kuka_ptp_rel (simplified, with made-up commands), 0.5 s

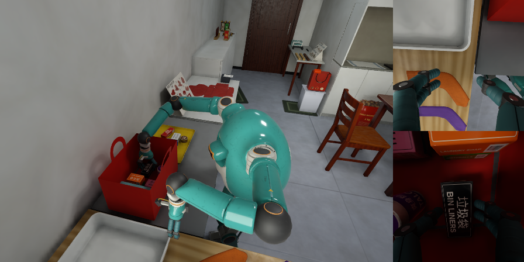R joints 88 52 -89 82 89 -67 72, 536 -207 38, 1 0 -100, 92 -40 0, 58, tips 0 -38 146, 12 37 147, -12 36 147. L joints 105 96 -89 124 -78 78 -65, 385 322 231, 0 0 -100, -40 -92 0, 68, tips 0 43 146, 12 -42 147, -12 -42 147. Torso joints 457. Base. Camera 410 779 986, -15 -81 -57, -99 16 3

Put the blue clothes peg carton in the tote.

R: PTP_REL {A1 1.13, A2 1.34, A3 0.70, A4 1.75, A5 0.59, A6 -1.47, A7 0.44}
R: GRIP(86.4)
R: SET_thumb({thumb_x 0.0, thumb_y -15.7, thumb_z 0.0})
R: SET_index({index_x 0.0, index_y 15.6, index_z 0.0})
R: SET_middle({middle_x 0.0, middle_y 15.8, middle_z 0.0})
L: GRIP(68.1)
